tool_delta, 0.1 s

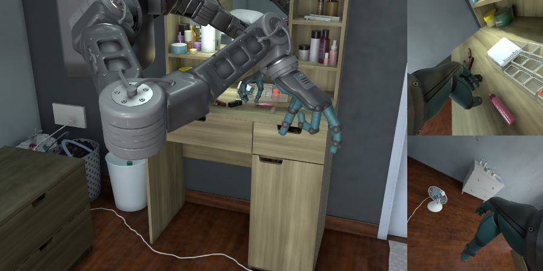R 211 383 876, 0 100 0, 77 0 -64, 96, tips 15 -12 123, 23 106 124, 6 106 125, -10 40 66. L 194 631 1840, 0 100 1, 94 1 -34, 25, tips 15 -28 124, 24 -68 125, 6 -67 125, -10 -40 65. Base. Camera 1417, 0 40 92, 100 0 0

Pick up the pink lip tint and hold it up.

R500500500t500500500i500500500m500500500r500500500 L502504490500500518504t500503500i500499500m500499500r500500501 B500500500
